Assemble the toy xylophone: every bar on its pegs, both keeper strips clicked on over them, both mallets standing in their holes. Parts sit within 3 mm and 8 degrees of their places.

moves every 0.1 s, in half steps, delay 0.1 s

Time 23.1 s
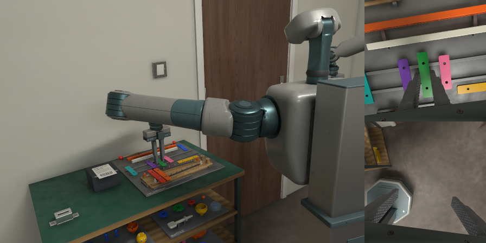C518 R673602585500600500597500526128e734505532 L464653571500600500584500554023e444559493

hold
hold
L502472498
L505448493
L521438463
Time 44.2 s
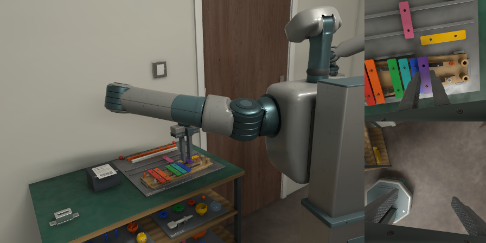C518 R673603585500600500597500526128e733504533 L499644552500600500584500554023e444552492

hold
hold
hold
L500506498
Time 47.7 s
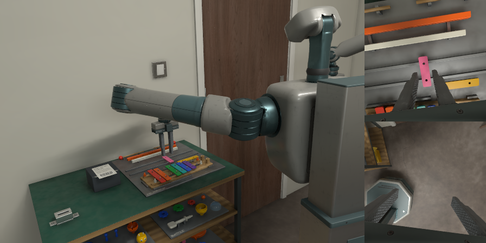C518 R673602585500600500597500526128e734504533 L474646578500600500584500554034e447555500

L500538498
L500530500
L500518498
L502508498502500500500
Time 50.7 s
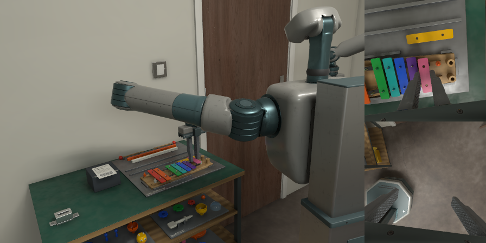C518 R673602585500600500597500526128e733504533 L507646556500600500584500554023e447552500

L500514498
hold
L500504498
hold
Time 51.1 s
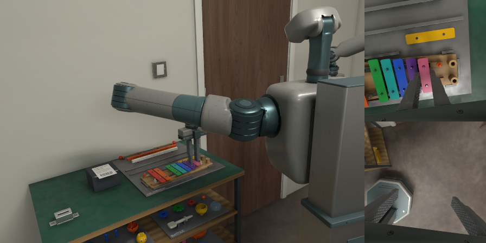C518 R673602585500600500597500526128e733504533 L506649555500600500584500554023e447554500

hold
hold
L500498498500500500511
hold
hold
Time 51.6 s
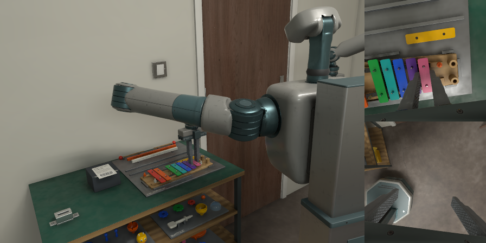C518 R673602585500600500597500526128e733504533 L506649555500600500584500554027e447554500

hold
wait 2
L502474500
L499456506500500500540
L489460539500500500540e511480516
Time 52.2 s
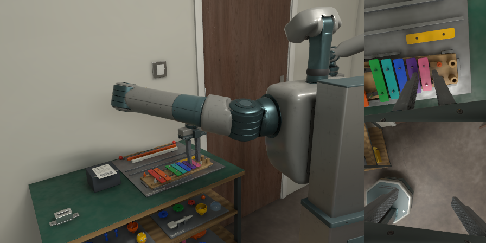C518 R673603585500600500597500526128e733504533 L506647556500600500584500554034e447554500

L477486574500500500540e519486535
L472508597500500500540
L472520599500500500540
L477520580502500502523
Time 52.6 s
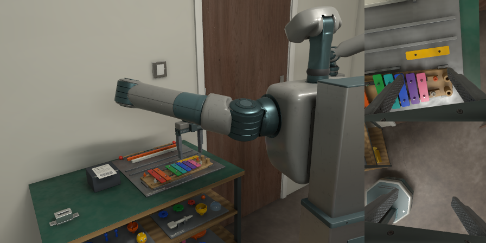C518 R673603585500600500597500526128e733504533 L502644568500600500584500554115e450551505

L484514554502500502500
L491506528
hold
hold
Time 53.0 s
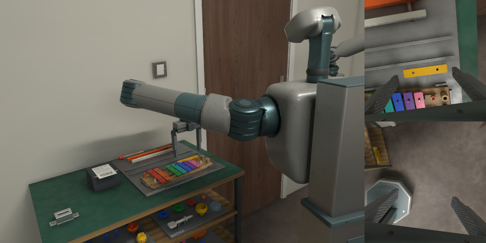C518 R673602585500600500597500526128e734504533 L500647578500600500584500554128e453553511

hold
hold
L500508498
L500518498
L500532498
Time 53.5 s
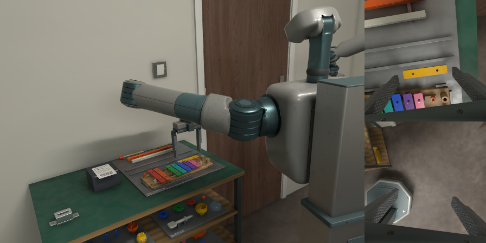C518 R673602585500600500597500526128e734504533 L500648578500600500584500554128e453553511

L500540498
L500534498
L500522498
L500508498
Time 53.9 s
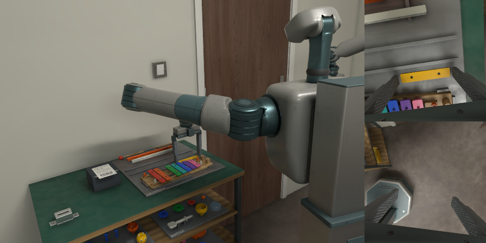C518 R673603585500600500597500526128e734504533 L500654578500600500584500554128e454557513

hold
hold
L500500498500502498460
L500500498500502498460
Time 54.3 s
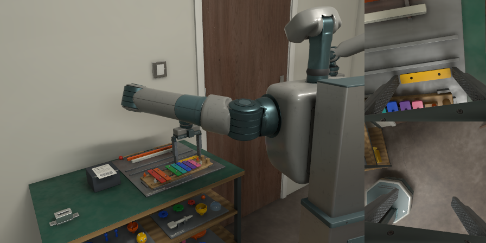C518 R673602585500600500597500526128e734504533 L500655578500600500584500554127e454558513

L500498498500500500460
L500500498500500500490
L502498498500500500490
L502498498500500500490
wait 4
L500474498e502482500
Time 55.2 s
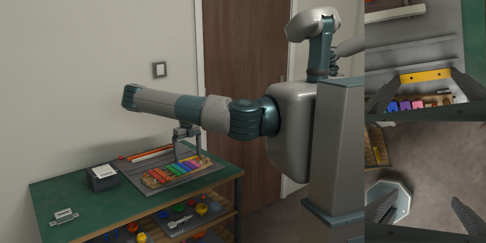C518 R673603585500600500597500526128e734504533 L500655578500600500585500553120e454558513

L497448496500498500500
L494430489500488500500
L487432476500476500500
L481454465500466500500
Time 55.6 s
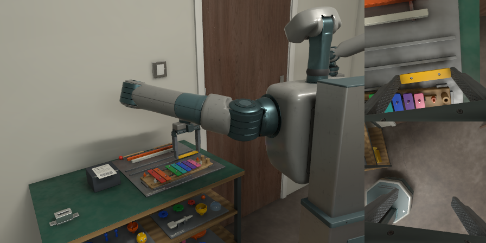C518 R673603585500600500597500526128e734504532 L499647577500600500582500557120e453554511

L478476457500458500500
L475494456500454500500
L475498456500454500500e480498461
L475498456500454500500e480498459
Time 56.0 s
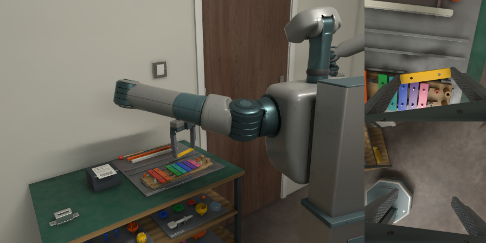C518 R673602585500600500597500526128e734504532 L495643570500600501565500576120e449551503

L477498456500454500500e482498461
L477500456498454498500
L475498456498454498500
L475498456500454500500
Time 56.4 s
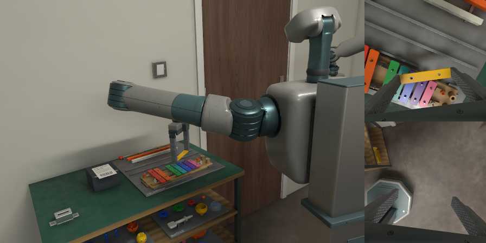C518 R673603585500600500597500526128e734504533 L491643563500600500541500591120e446551495

L475498454500454500500
L477498454500454500500
L477498456500454500500
L477500456500454500500
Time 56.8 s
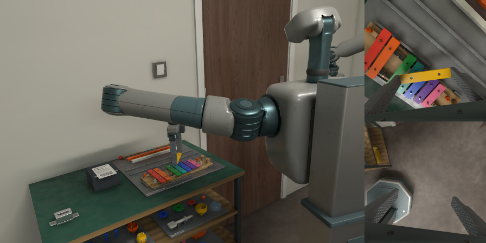C518 R673602585500600500597500526128e734504533 L486642555500600500513500599120e442553486

L475500456498454500500e487504456
L475498456498454500500e487504452
L475498456500454500500e489506451
L477498456500454500500
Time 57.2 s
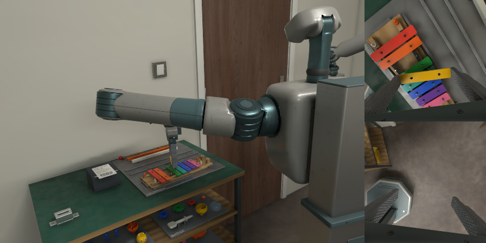C518 R673602585500600500597500526128e733504533 L482643547500600500484500599120e440554477

L477500454500454500500
L477500456498456500500
L478502459498458500500
L484508468500468502500
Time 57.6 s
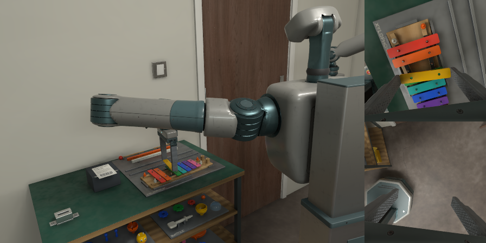C518 R673602585500600500597500526128e733504533 L478643539500600500457500590120e438556468

L490516480500478502500
L496514489
hold
hold
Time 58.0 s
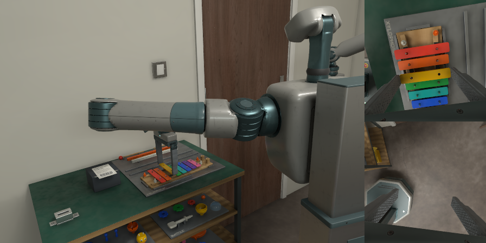C518 R673602585500600500597500526128e733504533 L476645536500600500446500584120e437559463

hold
L502504498
L502510498
L500514498
L500516498502500498500
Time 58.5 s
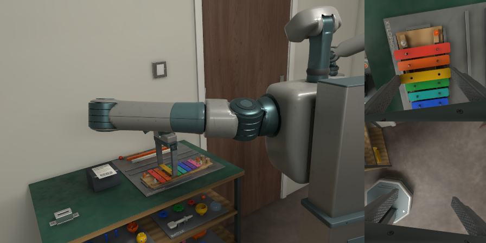C518 R673602585500600500597500526128e733504533 L476647536500600500446500584120e437559463

L502514498
L502510498
hold
L500502498
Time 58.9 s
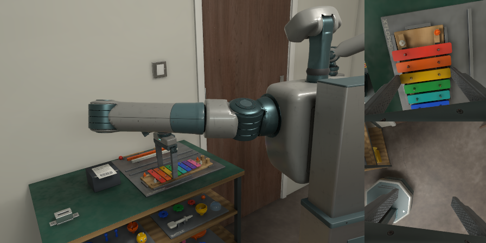C518 R673602585500600500597500526128e733504533 L476649536501600500446500584120e437560463

hold
hold
L502498500500500502510
hold
hold
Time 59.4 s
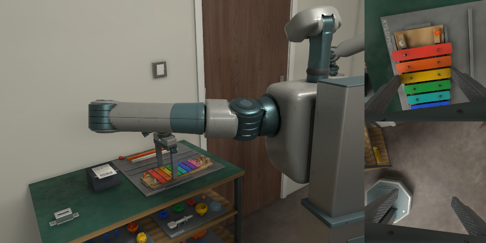C518 R673602585500600500597500526128e733504533 L476650536500600500446500584127e437560463

L500498498500500500500
hold
hold
hold
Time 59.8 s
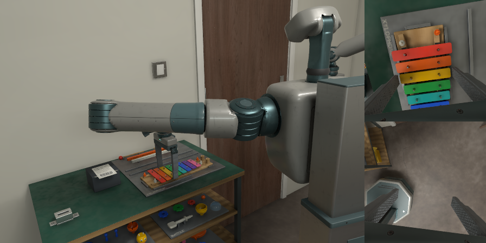C518 R673602585500600500597500526128e733504533 L476650536500600500446500584128e437560463

L500472500
L500450510500500500460
L495448546500500500460e505470536
L488464584500500500460e513464577
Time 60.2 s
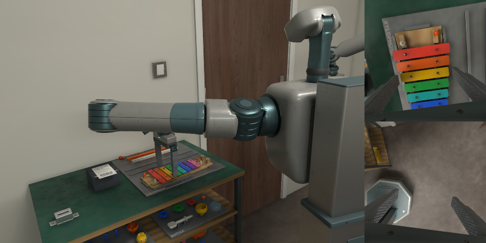C518 R673602585500600500597500526128e733504533 L476646536500600501446500584126e437559463

L481480616500500500460e520464606
L480490628500500500460e526474615
L478494630500500500471e530482612
L478496628e536488613
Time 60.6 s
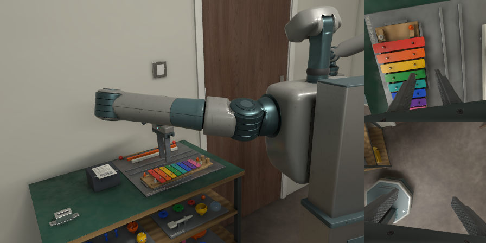C518 R673603585500600500597500526128e733504533 L473641554501600500446501584046e440553478

L478494628e542490614
L480496628
L479496626
L480498618
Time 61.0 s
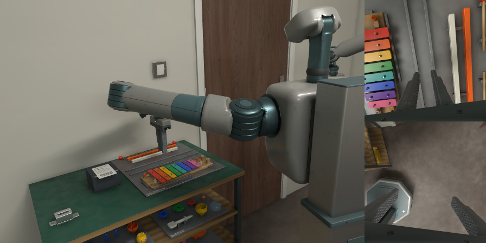C518 R673602585500600500597500526128e733504533 L468641577501600499446501584028e447551498

L484496595
L488496565
L494496534
hold
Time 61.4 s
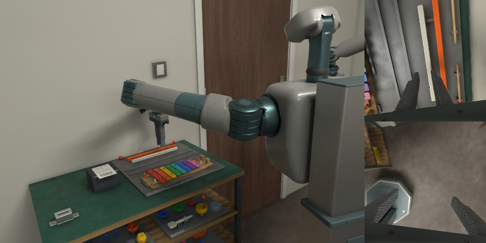C518 R673603585500600500597500526128e734504533 L465640596501600499446501584028e454553513

hold
hold
hold
L493504493
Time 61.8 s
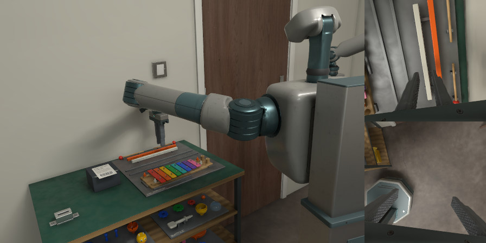C518 R673602585500600500597500526128e734504533 L465640597500600500446500584028e455554515

L483512487
L465528476
L456540470
L460550473500500502500
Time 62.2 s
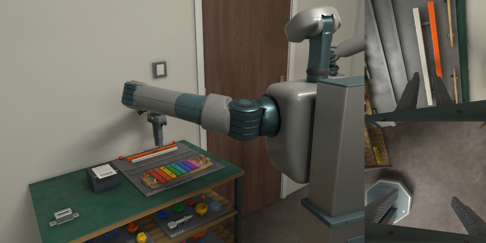C518 R673603585500600500597500526128e734504533 L461643595500600500446500584028e454555513

L477552484
L491540494
L497526496
hold
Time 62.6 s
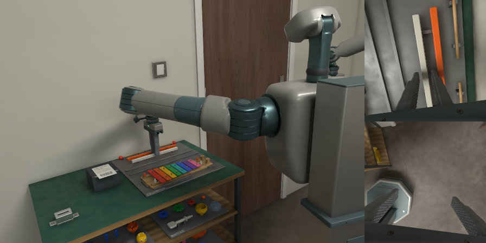C518 R673602585500600500597500526128e734504533 L457652592500600500446500584028e452559511

hold
hold
L502498498500500500472
hold
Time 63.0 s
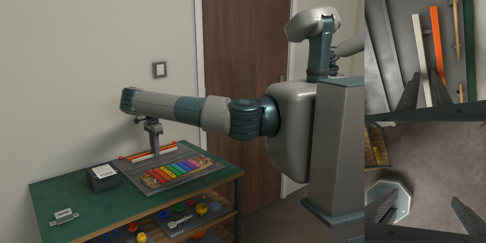C518 R673602585500600500597500526128e734504533 L457653592500600500446500584026e452560511

hold
hold
L500498498
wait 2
L502474498e502486500
L503452493e498474492
L517436470502498500500e489460476
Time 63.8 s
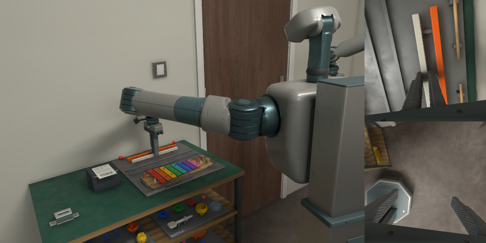C518 R673602585500600500597500526128e734504533 L457652592500600500446500584013e452560511

L532440443e476466450
L547460416500498500500e469474433
L554478400498496498500e468482427
L560494391498496498500
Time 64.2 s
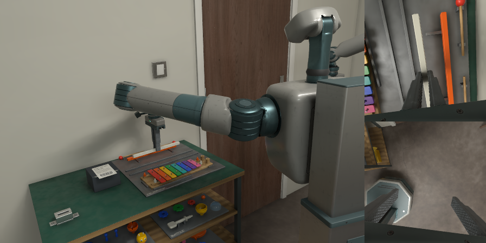C518 R673602585500600500597500526128e734504532 L461642584499600501445498584013e448553502

L562500388498496498500
L562500386498496498500
L562498386
L562500388498496498500e479506433
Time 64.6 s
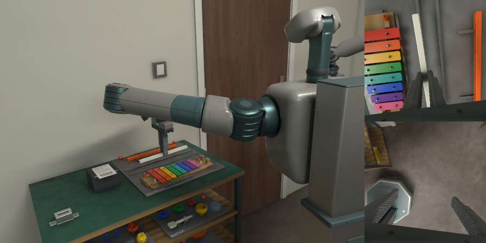C518 R673602585500600500597500526128e734504533 L472642565499600501443499582013e443552488

L562500390e482506436
L561500393498496498500e485508442
L556504400e489510451
L542510423
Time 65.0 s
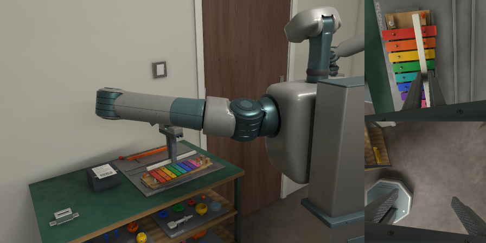C518 R673602585500600500597500526128e733504533 L483642546499600501441499581013e439554476

L529514450498498498500
L515512473
hold
hold
